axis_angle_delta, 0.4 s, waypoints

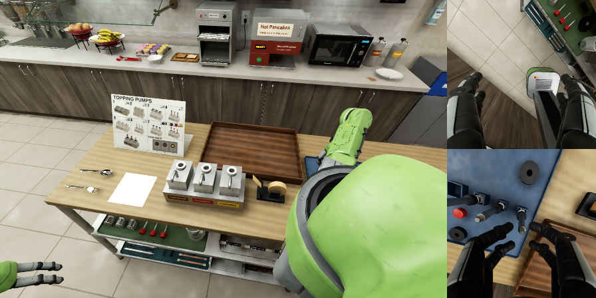R 289 -744 140, 0 1 -100, 42 91 1, 25, tips 19 -21 147, 18 20 146, -18 21 147, -18 -20 146. L 469 317 189, 0 0 -100, 0 -100 0, 126, tips 18 74 147, 18 -74 147, -18 -74 147, -18 74 147. Base. Head -35 45. Camera 100 -49 803, 58 -40 -71, -57 -82 0

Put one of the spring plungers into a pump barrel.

right position: 0.0 0.0 0.0; gripper: 1.3; thumb: 0.0 0.7 0.0; index: 0.0 -0.7 0.0; middle: 0.0 -0.7 0.0; ring: 0.0 0.5 0.0
left position: 0.0 0.0 0.0; rotation: -0.96 0.26 0.00 0.1
base: 0.0 0.0 0.0
